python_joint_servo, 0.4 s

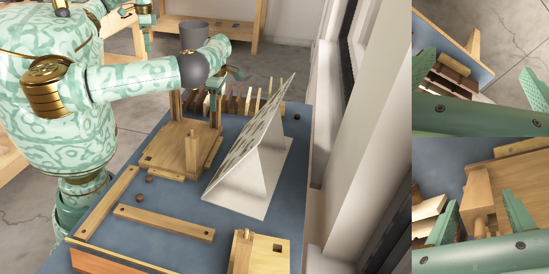R joints 103 2 -102 72 -111 95 70, 516 35 129, 0 0 -100, -49 -87 0, 56. L joints 58 87 -24 140 161 -137 107, 295 347 259, 0 0 -100, 0 100 0, 110. Torso joints 291. Base. Camera 297 -881 682, 16 78 -60, 98 -19 0
right.servo_j([1.800, 0.027, -1.782, 1.259, -1.941, 1.666, 1.222])
right.gripper.move(0.056)
left.servo_j([1.016, 1.521, -0.412, 2.445, 2.807, -2.395, 1.863])
left.gripper.move(0.110)
torso.move(0.291)
base.move(0.000, 0.000, 0.000)

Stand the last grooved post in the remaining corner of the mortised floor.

right.servo_j([1.839, 0.027, -1.769, 1.262, -1.923, 1.699, 1.207])
left.servo_j([1.015, 1.522, -0.412, 2.445, 2.806, -2.394, 1.860])
